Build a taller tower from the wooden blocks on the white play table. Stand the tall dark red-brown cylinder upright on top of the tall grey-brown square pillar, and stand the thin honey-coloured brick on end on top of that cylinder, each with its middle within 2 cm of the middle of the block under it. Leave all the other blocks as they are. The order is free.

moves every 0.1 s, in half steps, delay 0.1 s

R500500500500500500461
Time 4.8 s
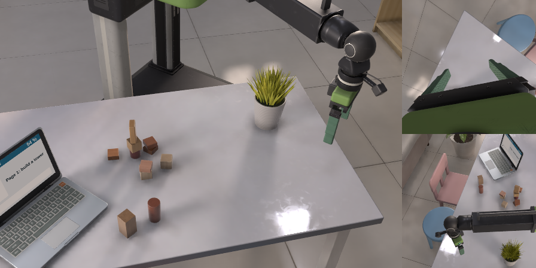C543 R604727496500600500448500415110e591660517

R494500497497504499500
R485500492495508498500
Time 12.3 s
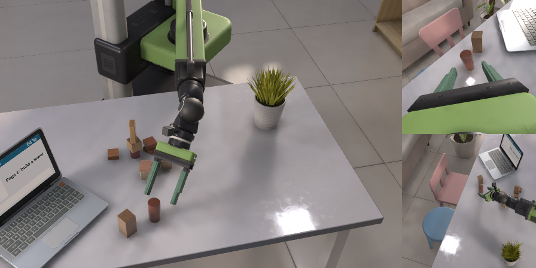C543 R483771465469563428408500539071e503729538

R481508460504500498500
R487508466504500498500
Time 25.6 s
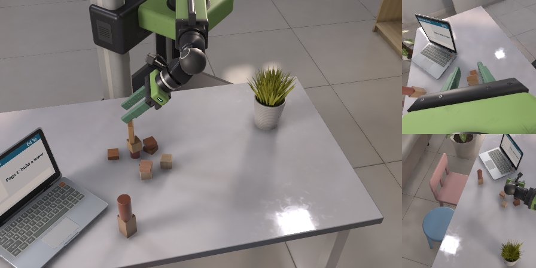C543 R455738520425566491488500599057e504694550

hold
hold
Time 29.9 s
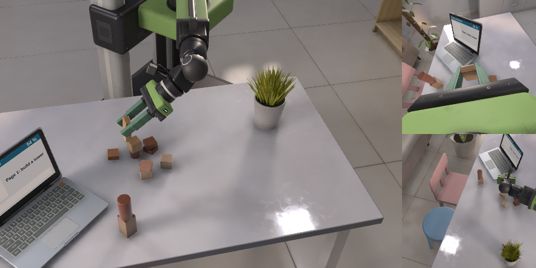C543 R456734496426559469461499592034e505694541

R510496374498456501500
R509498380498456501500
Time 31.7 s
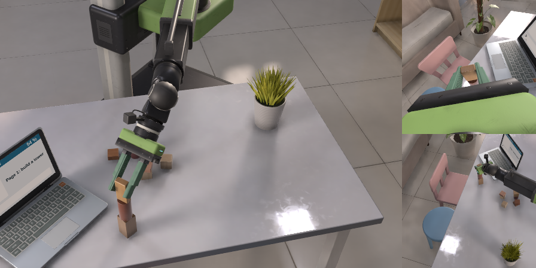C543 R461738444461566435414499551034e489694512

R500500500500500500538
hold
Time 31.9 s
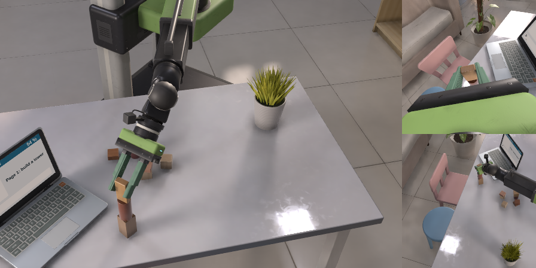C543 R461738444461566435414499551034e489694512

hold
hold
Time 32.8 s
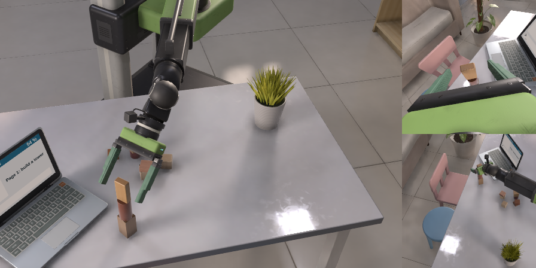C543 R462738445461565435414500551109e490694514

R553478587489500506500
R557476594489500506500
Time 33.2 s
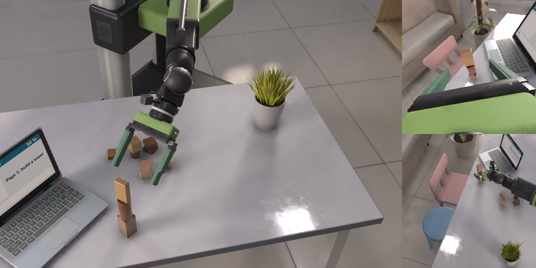C543 R470734459460560431414500551110e498694530

R520492533
hold
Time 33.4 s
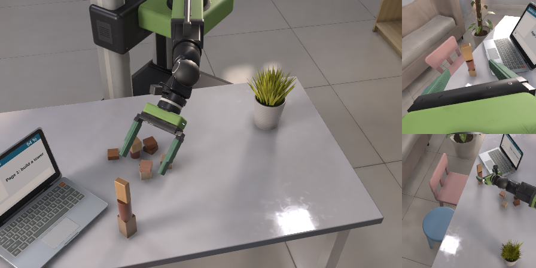C543 R474733465458558430414500551110e501694537

hold
hold
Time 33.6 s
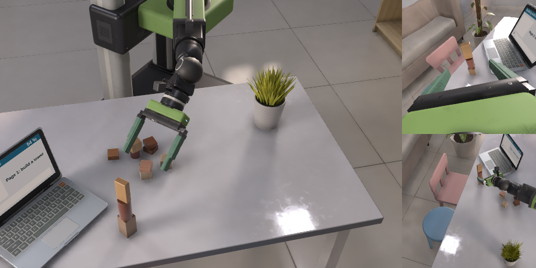C543 R475732467458557430414500551110e502694539

hold
hold
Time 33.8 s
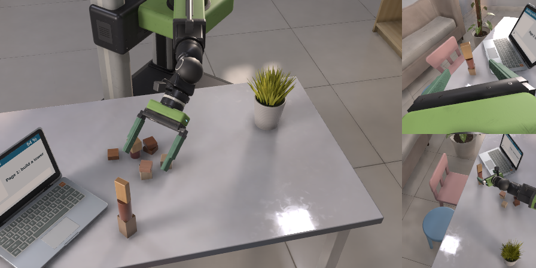C543 R475732467458558430414500551110e502694539

hold
hold
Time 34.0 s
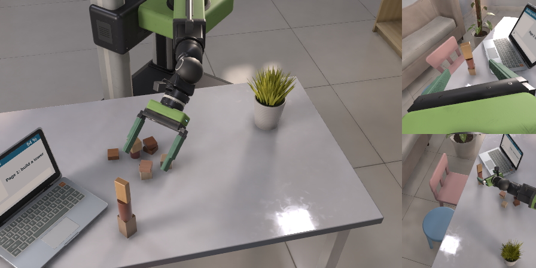C543 R475732467458558430414500551110e502694539

hold
hold
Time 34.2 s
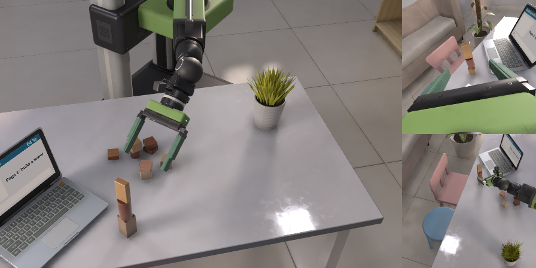C543 R475732467458558430414500551110e502694539

hold
hold
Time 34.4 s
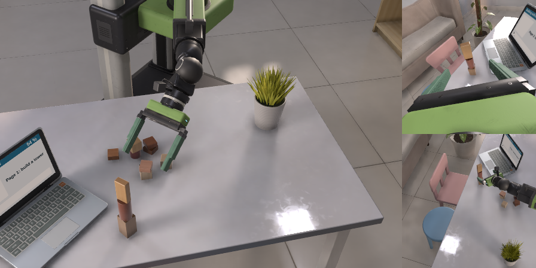C543 R475732467458558430414500551110e502694539

done
